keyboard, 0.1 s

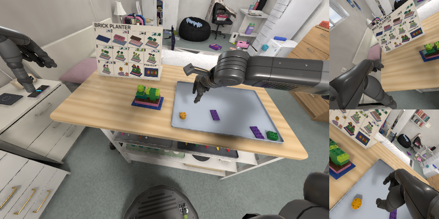R 151 341 369, -8 100 0, 5 0 100, 29, tips 15 16 124, 15 77 126, 6 43 74, -10 40 66, -22 40 59. L -336 185 271, 1 100 0, 20 0 -98, 96, tips 15 12 123, 21 -106 124, 4 -106 125, -13 -107 122, -28 -104 102. Base. Head -11 40. Camera 448, 3 77 64, 100 -4 0

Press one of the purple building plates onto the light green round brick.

R> d22 f6 s6 q1
